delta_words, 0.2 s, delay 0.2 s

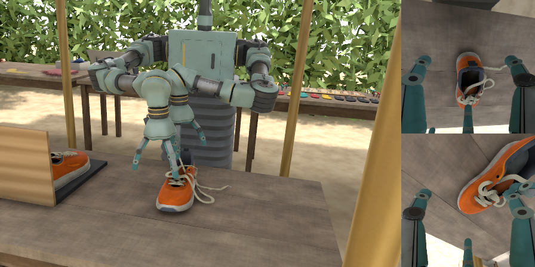R -97 407 903, 8 100 -1, 100 -8 4, 142, tips 0 -82 147, 69 40 147, -71 41 147. L -47 407 1070, 8 100 -2, 92 -7 39, 142, tips 0 82 146, 71 -41 147, -70 -40 147. Base. Camera 535, 1 32 95, 100 -5 0

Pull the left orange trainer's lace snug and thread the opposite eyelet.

R left 10 up 5 away 2 tipaway 0t500499500i516506492m500501500 L left 12 up 6 near 3 tipaway 0t500499500i500500500m489493493 B500500500
